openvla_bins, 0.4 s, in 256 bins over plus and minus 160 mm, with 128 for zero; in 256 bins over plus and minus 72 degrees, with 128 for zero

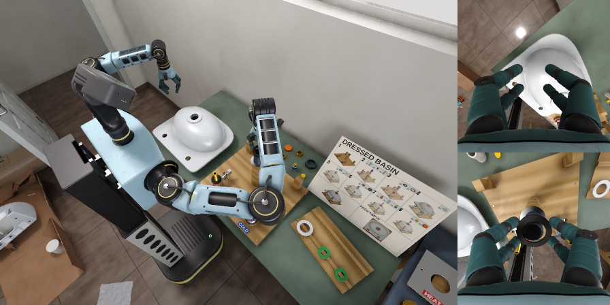R 125 -10 900, 7 58 81, 49 69 -54, 44, tips 19 -30 131, 19 31 131, -19 31 131, -19 -31 131. L -301 -336 1212, 7 58 81, 99 -12 0, 33, tips 19 25 131, 19 -25 131, -19 -25 131, -19 25 131. Base. Camera 1013, -7 -58 -81

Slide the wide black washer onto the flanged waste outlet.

122 132 130 132 133 124 97 128 128 128 128 128 128 128 128 128 128 128 128 128 128 128 128 128 128 78 128 128 128 128 128 128 128 128 128 128 128 128 128 128 128
